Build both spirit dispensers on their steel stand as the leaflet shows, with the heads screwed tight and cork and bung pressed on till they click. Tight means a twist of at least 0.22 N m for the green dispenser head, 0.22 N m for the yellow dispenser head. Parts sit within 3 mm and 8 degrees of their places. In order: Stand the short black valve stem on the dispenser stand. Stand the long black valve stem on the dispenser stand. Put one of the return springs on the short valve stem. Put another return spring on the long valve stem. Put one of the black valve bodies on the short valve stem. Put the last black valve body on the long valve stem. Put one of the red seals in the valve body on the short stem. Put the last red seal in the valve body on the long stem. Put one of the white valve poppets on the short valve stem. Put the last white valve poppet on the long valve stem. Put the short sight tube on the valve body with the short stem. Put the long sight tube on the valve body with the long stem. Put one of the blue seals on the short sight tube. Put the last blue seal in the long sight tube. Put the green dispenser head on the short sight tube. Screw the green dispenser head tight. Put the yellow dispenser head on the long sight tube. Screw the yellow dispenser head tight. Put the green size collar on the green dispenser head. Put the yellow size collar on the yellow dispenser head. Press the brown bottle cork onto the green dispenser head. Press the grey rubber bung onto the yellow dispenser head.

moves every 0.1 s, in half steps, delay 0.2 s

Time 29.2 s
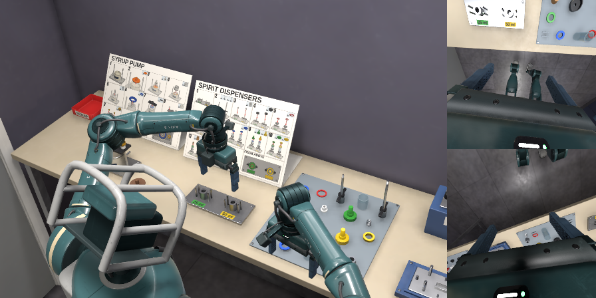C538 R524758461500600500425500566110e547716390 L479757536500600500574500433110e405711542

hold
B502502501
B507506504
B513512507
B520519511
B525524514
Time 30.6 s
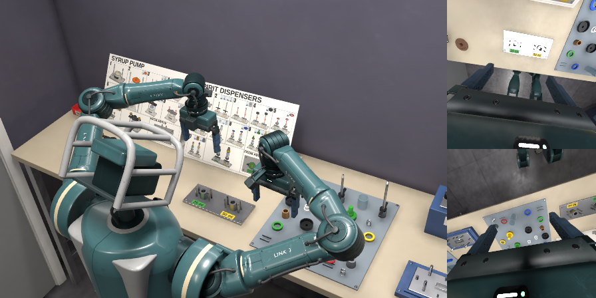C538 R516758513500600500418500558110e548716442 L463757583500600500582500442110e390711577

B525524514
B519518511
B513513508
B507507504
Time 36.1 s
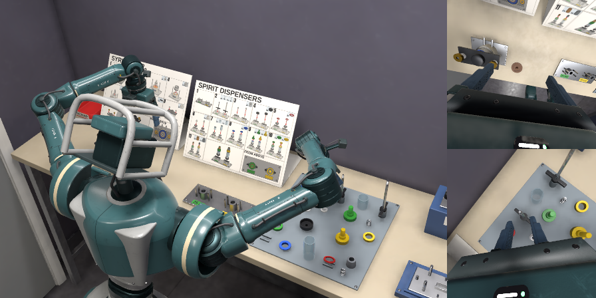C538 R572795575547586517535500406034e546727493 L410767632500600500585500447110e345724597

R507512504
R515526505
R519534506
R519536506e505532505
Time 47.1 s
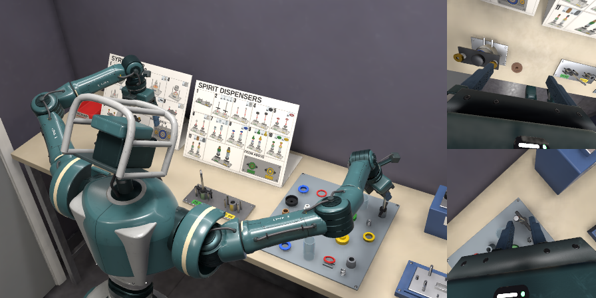C538 R607797557543587525551500414032e551736476 L410767632500600500585500447110e345724597

hold
hold
hold
R500500500502500500475
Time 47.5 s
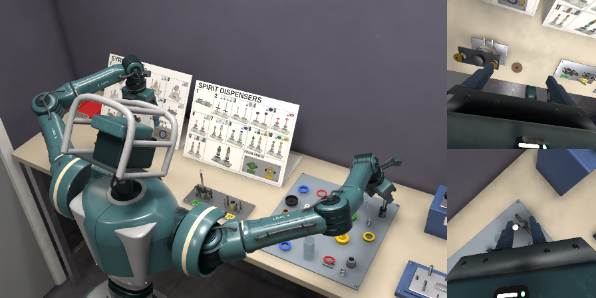C538 R609801558543587525551500414032e551737479 L410767632500600500585500447110e345724597

hold
hold
hold
hold
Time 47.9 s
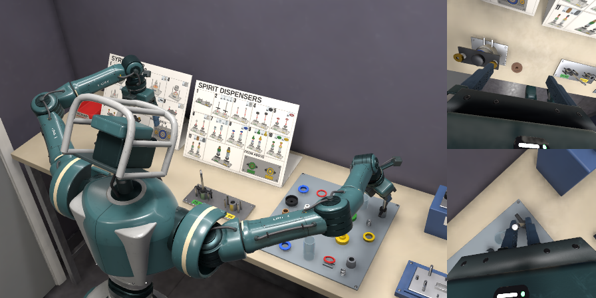C538 R609801558543587526551501414013e551737478 L410767632500600500585500447110e345724597

hold
R500492500
R500478500500500500497
R498460500
R498448502
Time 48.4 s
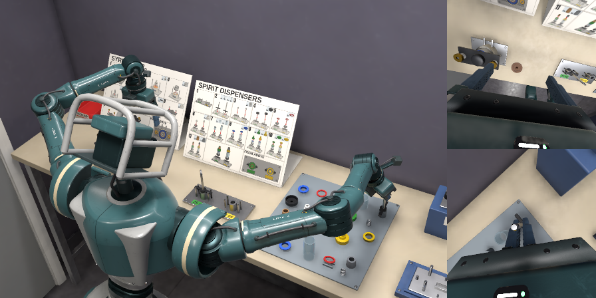C538 R609799558543587526551501414007e551737478 L410767632500600500585500447110e345724597

R483450503500494500500e496474487
R456462504500482500500
R432470505500474500500
R415476506500468500500
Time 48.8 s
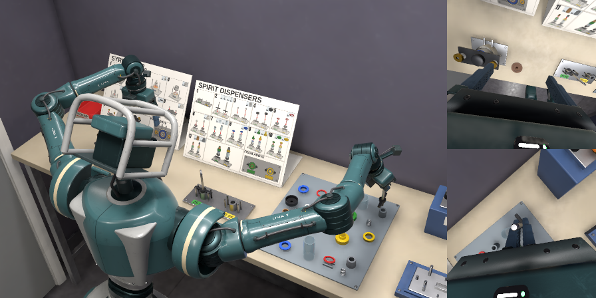C538 R606789558542587527554501416007e551733476 L410767632500600500585500447110e345724597

R407484508500464500500
R405490508500462500500
R405494508500462502500
R403500507500464502500e498498479
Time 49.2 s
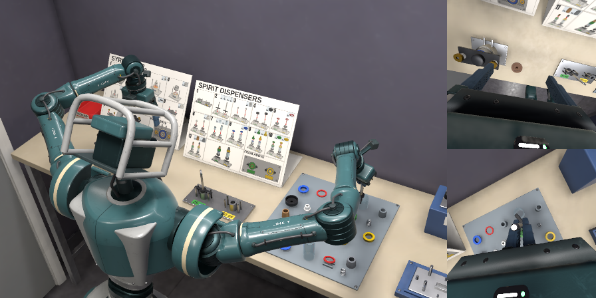C538 R587785560535586537573500432007e551731467 L410767632500600500585500447110e345724597

R400500509500464500500
R401500507500462500500
R403500505500462502500
R403502505500464502500
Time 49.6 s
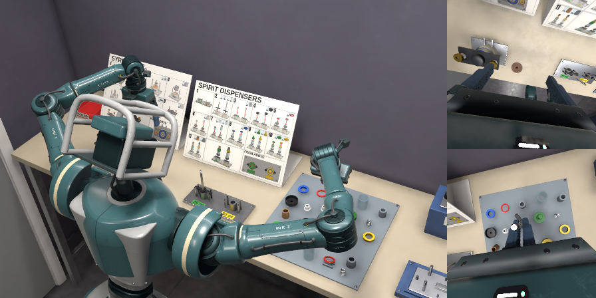C538 R565784561523586545589500455007e550731462 L410767632500600500585500447110e345724597

R403500505500464502500
R401500505500464502500e499488506
R401498505500464500500
R403498505500462500500
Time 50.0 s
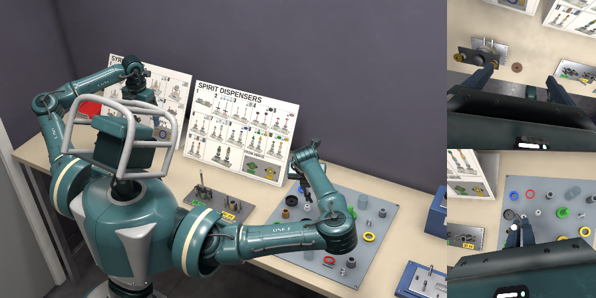C538 R544784562510587549598500481007e550732461 L410767632500600500585500447110e346724597

R403500505500462502500
R402502503500464502500
R402502503500464500500
R404504503500464500500e497484538
